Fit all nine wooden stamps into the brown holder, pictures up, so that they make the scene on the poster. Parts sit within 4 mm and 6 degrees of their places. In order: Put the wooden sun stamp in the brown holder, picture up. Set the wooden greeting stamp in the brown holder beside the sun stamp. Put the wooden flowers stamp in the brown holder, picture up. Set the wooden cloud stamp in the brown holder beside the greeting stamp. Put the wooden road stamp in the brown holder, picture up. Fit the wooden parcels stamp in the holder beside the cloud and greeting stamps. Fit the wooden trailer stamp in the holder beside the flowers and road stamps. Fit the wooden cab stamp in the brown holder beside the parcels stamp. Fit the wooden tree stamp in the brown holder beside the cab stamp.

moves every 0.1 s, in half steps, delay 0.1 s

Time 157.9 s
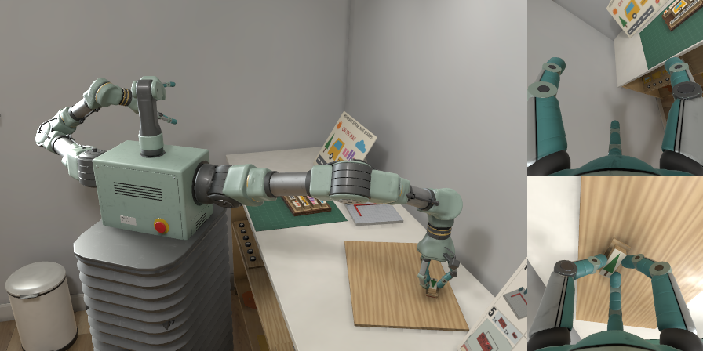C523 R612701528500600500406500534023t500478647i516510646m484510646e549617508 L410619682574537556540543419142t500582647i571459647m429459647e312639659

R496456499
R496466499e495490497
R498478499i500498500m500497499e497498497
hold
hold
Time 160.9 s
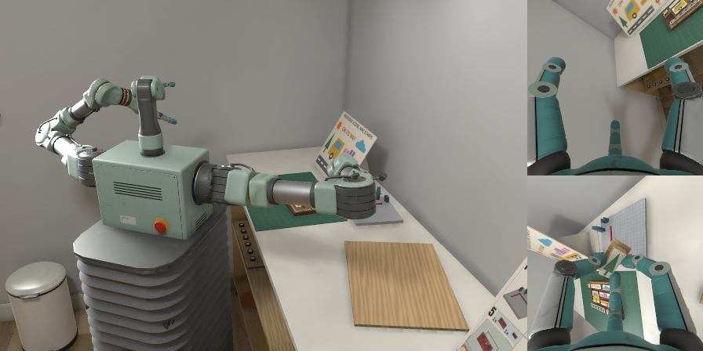C523 R578676621538563567458577452024t500478647i516510646m484509646e552627509 L410619682574537556540543419142t500582647i571459647m429459647e311639659

R420498631480460502500
R421498626474460504500
R418500623470462503500
R417502619465462502500
R414504616463462501500e504544699
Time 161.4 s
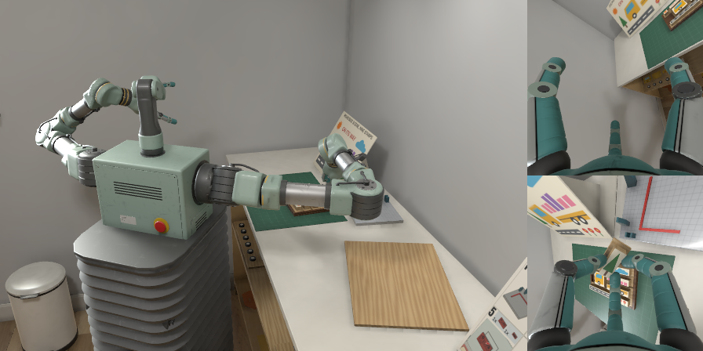C523 R562677648518575563473566429024t500478647i516510646m484509646e564643539 L410619682574537556540543419142t500582647i571459647m429459647e311639659

R411506614458460500500
R410510611453460497500
R410514604451458496500
R411520600448458495500
R416528590446458495500
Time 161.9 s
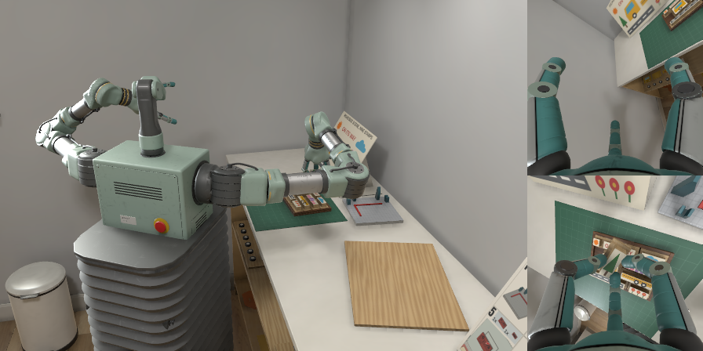C523 R544680671503592539497539408024t500478647i516510646m484509646e562647580 L410619682574537556540543419142t500582647i571459647m429459647e312639659

R422536582446458495500
R438544565452460494500
R452550548459466496500
R471556528474478495500
R483558513
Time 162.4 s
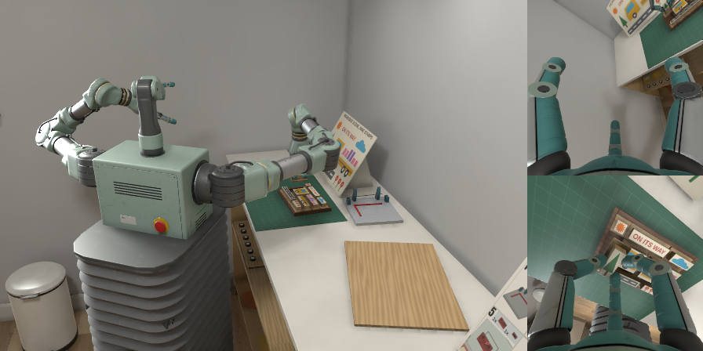C523 R530690686500600505525505403024t500478647i516510646m484509646e546640612 L410619682574537556540542419142t500582647i571459647m429459647e311639659

R495550504
R498536501
hold
R499506498
hold
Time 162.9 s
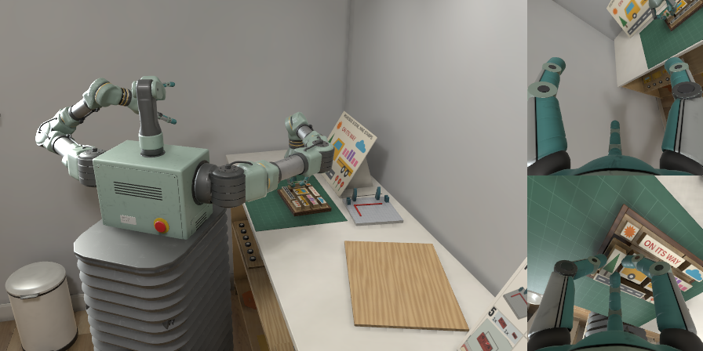C523 R529698687501600501527501404024t500478647i516510646m484509646e542643617 L410619682574537556540543419142t500582647i571459647m429459647e311639659

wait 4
R503498495
hold
hold
hold
R499498498
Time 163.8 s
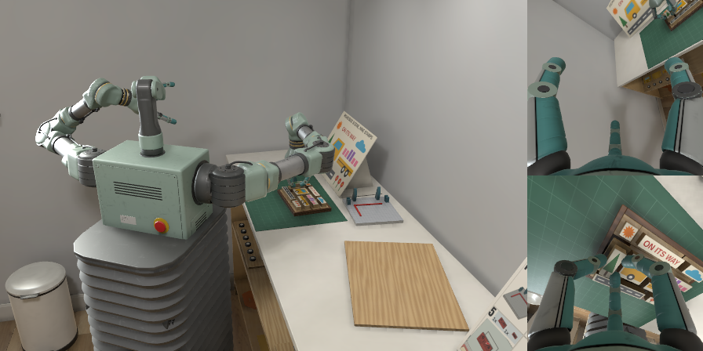C523 R529698687501600501527501404024t500478647i516510646m484509646e542644616 L410619682574537556540543419142t500582647i571459647m429459647e311639659

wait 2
R501500502487498506500
R501502504476496509500
R502504506471496509500
R500504506477498507500
R502502506486500502500
